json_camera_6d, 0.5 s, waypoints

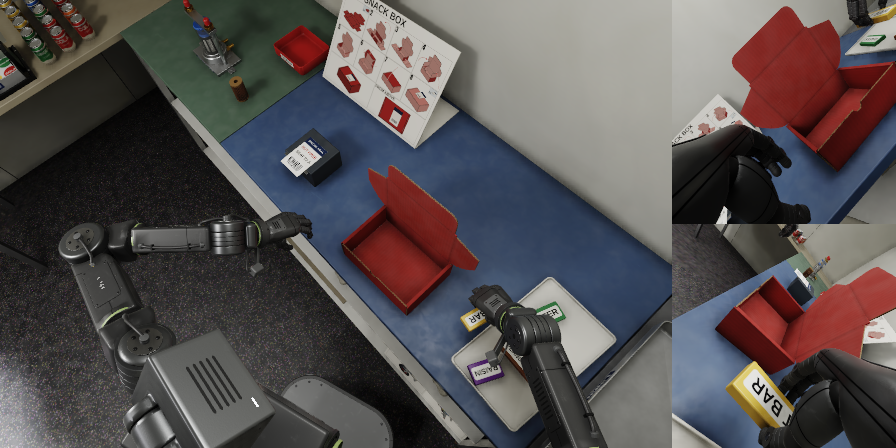R 323 190 983, 24 35 90, -53 -73 43, 31, tips 13 15 104, 17 58 105, 3 58 105, -11 57 102, -23 55 92. L -89 39 1077, 27 33 90, -82 58 3, 40, tips 13 -14 105, 18 -66 106, 3 -66 105, -11 -66 102, -23 -68 92. Base. Camera 1979, -12 -43 -90
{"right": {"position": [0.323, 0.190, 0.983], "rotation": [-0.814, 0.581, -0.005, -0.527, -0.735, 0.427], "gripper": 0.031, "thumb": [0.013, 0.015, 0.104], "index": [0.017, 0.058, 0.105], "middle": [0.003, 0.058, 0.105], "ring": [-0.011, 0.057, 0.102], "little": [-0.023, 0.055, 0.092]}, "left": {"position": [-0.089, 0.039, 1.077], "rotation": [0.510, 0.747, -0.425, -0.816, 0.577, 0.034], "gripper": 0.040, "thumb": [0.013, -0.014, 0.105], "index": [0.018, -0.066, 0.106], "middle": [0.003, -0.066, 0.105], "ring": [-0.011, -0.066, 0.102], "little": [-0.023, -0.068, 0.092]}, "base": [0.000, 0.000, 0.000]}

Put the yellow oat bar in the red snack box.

{"right": {"position": [0.213, 0.128, 1.029], "rotation": [-0.790, 0.613, -0.027, -0.567, -0.712, 0.415], "gripper": 0.016, "thumb": [0.011, 0.031, 0.101], "index": [0.017, 0.050, 0.103], "middle": [0.004, 0.054, 0.104], "ring": [-0.010, 0.055, 0.102], "little": [-0.023, 0.054, 0.092]}, "left": {"position": [-0.089, 0.039, 1.077], "rotation": [0.510, 0.747, -0.426, -0.816, 0.577, 0.035], "gripper": 0.040, "thumb": [0.013, -0.013, 0.105], "index": [0.018, -0.066, 0.106], "middle": [0.003, -0.066, 0.105], "ring": [-0.011, -0.066, 0.102], "little": [-0.023, -0.068, 0.092]}, "base": [0.000, 0.000, 0.000]}
